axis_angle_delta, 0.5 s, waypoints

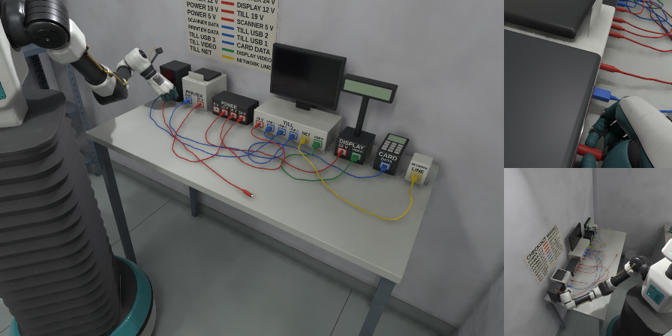R 471 -505 20, 33 -28 -90, -82 -56 -12, 0, tips 15 35 106, 19 56 108, 6 45 63, -10 43 56, -22 41 51. Base. Camera -1007 -383 695, 76 -27 -59, -31 -95 3

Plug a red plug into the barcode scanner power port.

position: 0.1 -0.3 0.1; rotation: -0.24 0.45 -0.86 0.1; gripper: 0.0; thumb: 0.7 1.8 -1.0; index: 0.4 -1.8 -1.3; middle: 0.0 0.0 0.0; ring: 0.0 0.0 0.0; little: 0.0 0.0 0.0
base: 0.0 0.0 0.0
